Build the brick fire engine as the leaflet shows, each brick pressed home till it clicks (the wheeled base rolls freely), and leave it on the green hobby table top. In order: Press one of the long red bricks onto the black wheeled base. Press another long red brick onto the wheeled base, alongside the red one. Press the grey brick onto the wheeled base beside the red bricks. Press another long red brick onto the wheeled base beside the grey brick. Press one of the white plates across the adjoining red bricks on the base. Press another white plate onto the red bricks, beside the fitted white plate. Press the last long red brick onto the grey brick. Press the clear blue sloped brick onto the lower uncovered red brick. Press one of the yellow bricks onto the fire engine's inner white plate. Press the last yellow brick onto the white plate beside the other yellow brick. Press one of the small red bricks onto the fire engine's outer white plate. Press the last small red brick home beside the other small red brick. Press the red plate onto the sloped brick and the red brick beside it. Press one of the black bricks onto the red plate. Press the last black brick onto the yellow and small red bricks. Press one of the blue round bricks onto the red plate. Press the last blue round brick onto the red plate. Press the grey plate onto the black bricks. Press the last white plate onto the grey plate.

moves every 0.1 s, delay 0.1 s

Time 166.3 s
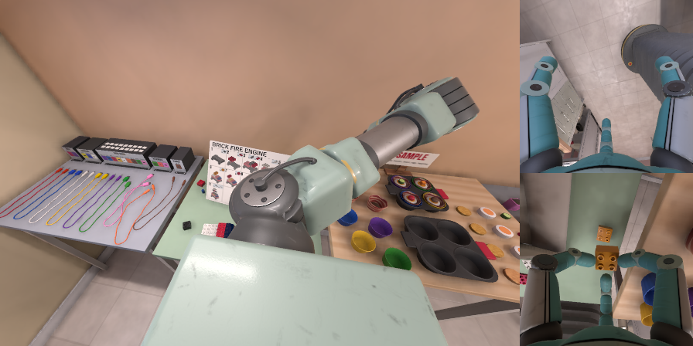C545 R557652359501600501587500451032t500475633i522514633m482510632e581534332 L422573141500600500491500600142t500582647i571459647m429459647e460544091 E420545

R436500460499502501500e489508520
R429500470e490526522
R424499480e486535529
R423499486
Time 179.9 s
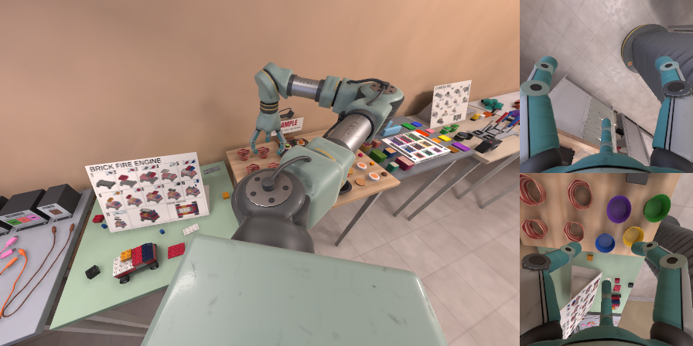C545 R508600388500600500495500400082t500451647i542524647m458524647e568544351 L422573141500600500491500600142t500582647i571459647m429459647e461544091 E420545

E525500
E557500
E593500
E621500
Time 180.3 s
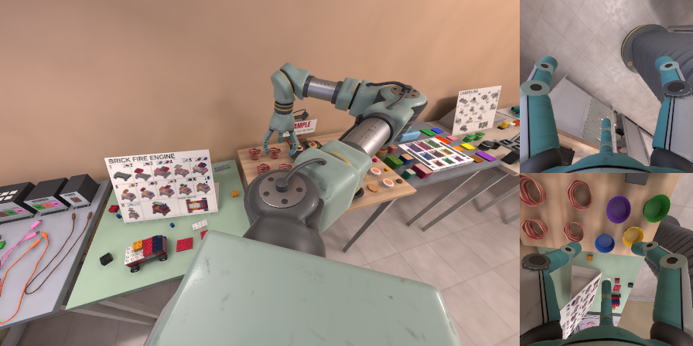C545 R534600384500600500478500402082t500451647i542524647m458524647e587544338 L408573155500600500508500600142t500582647i571459647m429459647e437544099 E430545

E636500
E633500
E613500
E579500
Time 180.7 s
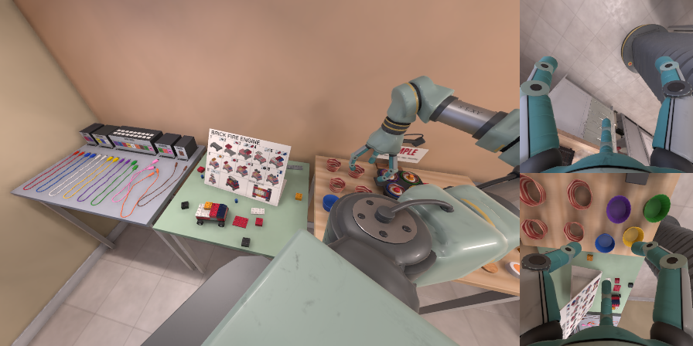C545 R607600346500600500432500427082t500451647i542524647m458524647e630544279 L382573213500600500558500582142t500582647i571459647m429459647e379544150 E460545

hold
hold
hold
hold
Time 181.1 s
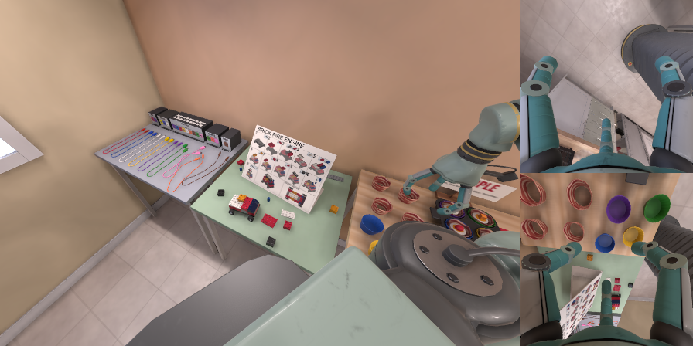C545 R624600328500600500421500438082t500451647i542524647m458524647e636544259 L381573231500600500569500572142t500582647i571459647m429459647e369544169 E469545

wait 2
R500499499t500501500i499500500m501500500
R497502502500497500500t500509495i492495495m508495495
R494507506500492500500t500512491i490494491m510494491
R487517513500484500500t500511490i489494489m511494488
R480526520500476500500t500511492i495497497m504497497
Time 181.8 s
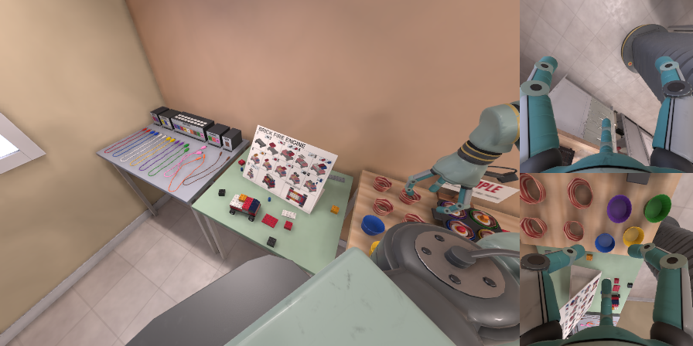C545 R623602329500600500424500435061t500462640i533519640m467519640e636544262 L381573231500600500570500572142t500582647i571459647m429459647e368544170 E469545

R473537527500469500500t500507499i494497500m505497500
R468545532500464500500t500497503i498499496m502499496e498516544
R466551535500461500500t500497500
R466553536501459500500t500499497i499500496m501499496
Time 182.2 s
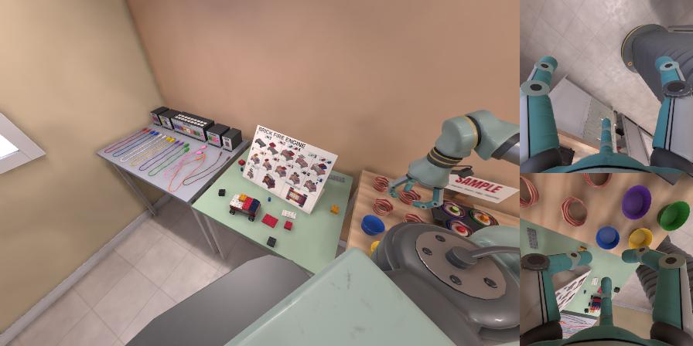C545 R614615339500600499452499412049t500466638i527516635m473516635e635549275 L381573231500600500570500572142t500582647i571459647m429459647e368544169 E469545

R466554535501459500500t500503495i499499499m501499499
R466554534501460501500t500503497
R465554534501460501500t500502500i496497498m505497498
R466554534501461500500t500507498i490494494m511494494
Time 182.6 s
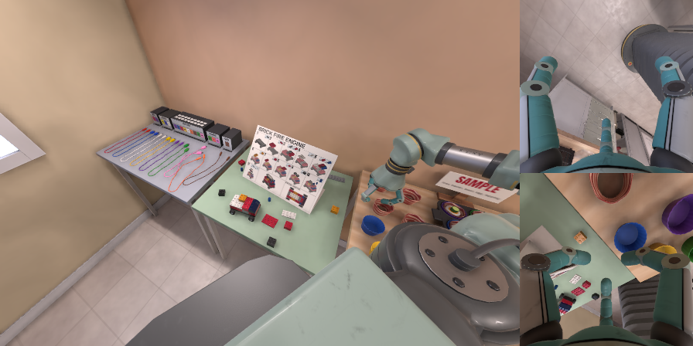C545 R602633351500600499498499400046t500469633i526515633m474515633e631552294 L381573231500600500570500572142t500582647i571459647m429459647e369544169 E469545

R468554532501463500500t500501500i498499499m502499499
R472554528501467500500i503502502m496502502
R479553521500475500500t500498500m494504503
R486551513501483500500
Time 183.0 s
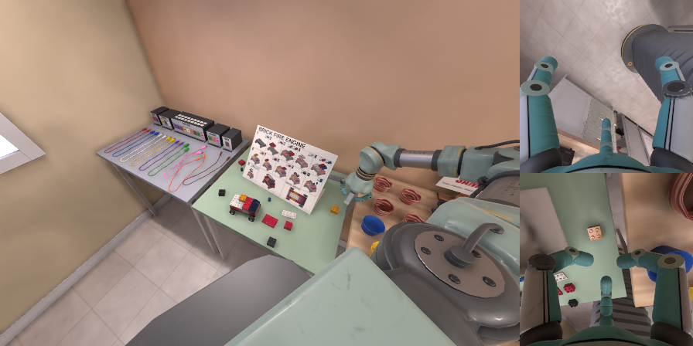C545 R592652362500600500539500408040t500470633i524514632m476513632e621556313 L381573231500600500570500572142t500582647i571459647m429459647e369544169 E469545

R493545506
R497537501
R500526499
R500516499500500500500
